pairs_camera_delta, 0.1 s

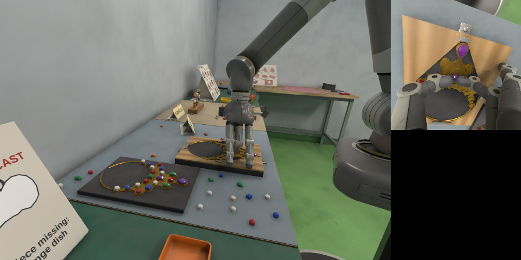R 135 73 741, -5 97 24, -2 24 -97, 6, tips 0 -18 158, 30 101 173, 0 11 160, -30 111 168. Base. Camera 1134, 5 -94 -33

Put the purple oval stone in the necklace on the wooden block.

position x=+0 y=+1 z=+0 rotation rx=+0.4 ry=+0.0 rz=+0.1 grip=-6 thumb thumb_x=+0 thumb_y=+2 thumb_z=-1 index index_x=+0 index_y=-1 index_z=+1 middle middle_x=+0 middle_y=-3 middle_z=-2 ring ring_x=+0 ring_y=-1 ring_z=+0 | base forward=+0 left=+0 turn_left=+0.0
